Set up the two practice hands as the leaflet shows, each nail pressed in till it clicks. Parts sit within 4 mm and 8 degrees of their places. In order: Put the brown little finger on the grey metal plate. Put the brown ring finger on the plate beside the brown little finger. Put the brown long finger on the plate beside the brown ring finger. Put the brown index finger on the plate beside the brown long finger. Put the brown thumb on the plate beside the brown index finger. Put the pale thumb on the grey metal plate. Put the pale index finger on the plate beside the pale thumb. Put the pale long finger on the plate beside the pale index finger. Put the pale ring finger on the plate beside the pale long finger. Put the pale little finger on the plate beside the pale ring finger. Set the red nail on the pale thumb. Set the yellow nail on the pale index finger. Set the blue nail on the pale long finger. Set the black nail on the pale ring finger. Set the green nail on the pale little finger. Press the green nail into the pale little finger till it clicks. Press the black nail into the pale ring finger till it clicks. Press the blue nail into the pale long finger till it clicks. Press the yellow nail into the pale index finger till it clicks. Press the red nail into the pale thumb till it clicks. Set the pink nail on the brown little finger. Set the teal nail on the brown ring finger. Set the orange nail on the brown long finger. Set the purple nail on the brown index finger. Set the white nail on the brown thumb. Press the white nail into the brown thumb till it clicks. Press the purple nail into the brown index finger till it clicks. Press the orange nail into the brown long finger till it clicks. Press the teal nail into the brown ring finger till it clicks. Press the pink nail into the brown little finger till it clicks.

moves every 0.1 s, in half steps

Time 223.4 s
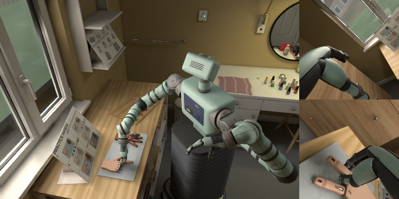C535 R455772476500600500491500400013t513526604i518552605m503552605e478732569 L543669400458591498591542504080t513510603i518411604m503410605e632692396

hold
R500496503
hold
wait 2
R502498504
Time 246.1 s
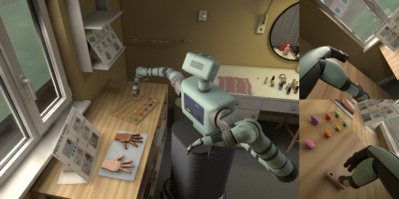C535 R464770659500600499447499415021t513523604i518557606m503556605e532709643 L543668400458591498591542504080t513510603i518411604m503410605e632692396

hold
hold
hold
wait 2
R500498497
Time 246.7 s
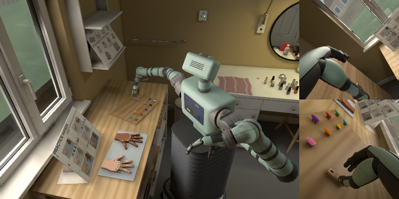C535 R464771659501600500447500415021t513523604i518557606m503556605e532709642 L543668400458591498591542504080t513510603i518411604m503410605e632692396

hold
hold
hold
R501508499t500497500i500503500m500503500
R501520499
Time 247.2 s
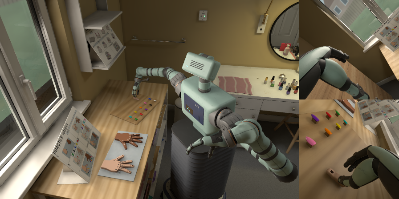C535 R464772659501600500447500415022t513522604i518557606m503557605e532710642 L543668400458591498591542504080t513510603i518411604m503410605e632692396

R500530500
R500534500
R501530499
R501520499501502501500
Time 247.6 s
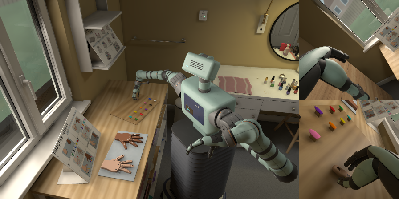C535 R464779659501600499447500415027t513520604i518559606m503559605e529714640 L543668400458591498591542504080t513510603i518411604m503410605e632692396

R501508499
R503500500500500500500
hold
hold
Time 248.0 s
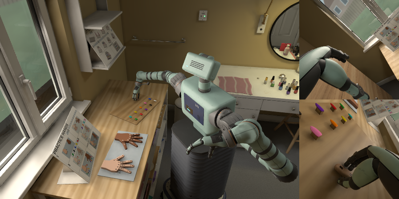C535 R464781659500600500446500416027t513520604i518559606m503559605e529715640 L543668400458591498591542504080t513510603i518411604m503410605e632692396

Rt500503500i500496500m500497500
Rt500505500i500493500m500495500
Rt500505500m500495500
Rt500505500i500493500m500495500
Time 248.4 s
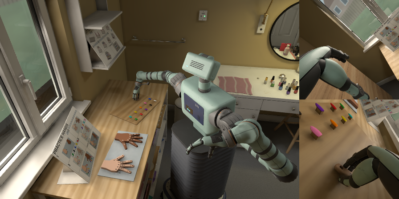C535 R464781659500600500446500416017t513524604i518553606m503554605e529715640 L543668400458591498591542504080t513510603i518411604m503410605e632692396

Rt500504500i500493500m500495500
Rt500504500i500493499m500495500
Rt500499500i500498499m500494500
Rt500504499i499496499m500499500
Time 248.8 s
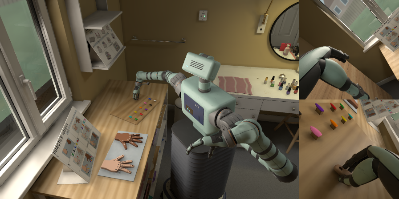C535 R464781659500600500446500416013t513524605i518549606m503549606e529715640 L543668400458591498591542504080t513510603i518411604m503410605e632692396

Rt501509497i499494498m500499498
Rt501514496i499492497m500499498
Rm500498498
Rt501512497
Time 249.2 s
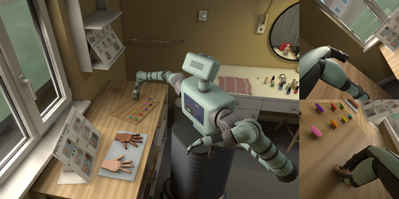C535 R464781659500600500446500416011t512526604i518549606m503551605e529715640 L543668400458591498591542504080t513510603i518411604m503410605e632692396

Rt502511497m500497499
hold
hold
R500482500
